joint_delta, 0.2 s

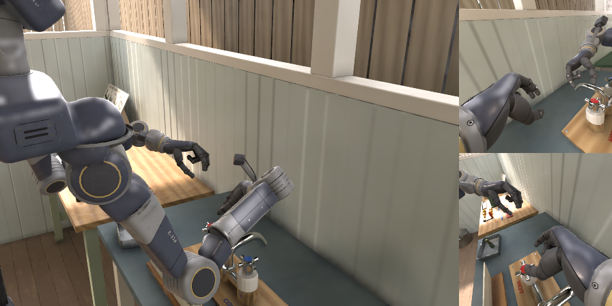R joints 23 34 -25 77 67 -88 -7, 506 -64 187, -40 59 -70, 83 55 -1, 31, tips 16 15 124, 15 78 125, 6 44 71, -10 41 62, -22 40 57. L joints 52 41 -59 82 94 -58 -35, 557 117 226, 8 -64 -77, -71 50 -49, 30, tips 15 -25 124, 24 -69 125, 6 -70 125, -10 -40 66, -22 -39 59. Torso joints 710. Base. Camera -198 -841 740, 64 69 -35, 73 -68 0

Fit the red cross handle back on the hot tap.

R471581514394520514479498t499501500i500500500m500499503r500500502l501499503 L501500500500500500500501t500500500i500500500m500500500r500500500l500500500 B500500500
